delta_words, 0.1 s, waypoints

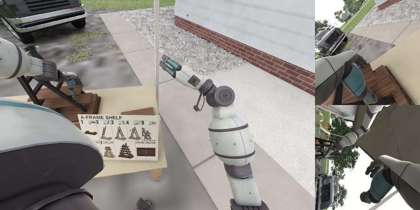R 58 286 475, -46 3 88, -67 -66 -33, 64, tips 21 16 153, 34 100 154, 9 100 154. L -556 538 589, -12 99 -2, 17 0 -98, 104, tips 21 3 153, 30 -122 154, 6 -122 154. Base. Head 34 50. Camera 1474, 0 77 64, 100 0 0

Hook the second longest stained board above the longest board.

R right 0 tipaway 0 open 1t500500500i500500500m500499500 L right 17 up 11 away 3 tipleft 1 open 2t501500500i500500500m500498500 B500500500 E497500
